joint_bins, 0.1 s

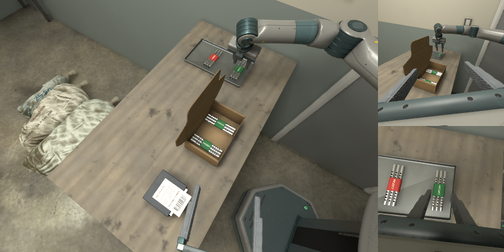R joints 89 38 -90 71 -111 102 120, 733 -425 942, 0 -40 -92, -100 0 1, 54. L joints 34 52 -5 123 -69 65 -9, 530 196 1151, 29 -92 -25, -91 -35 24, 128. Torso joints 674. Base. Camera 591 273 1607, 23 -36 -90, -83 -55 2

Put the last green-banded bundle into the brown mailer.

128 128 128 127 128 128 128 107 128 128 128 128 128 128 128 255 128 128 128 128
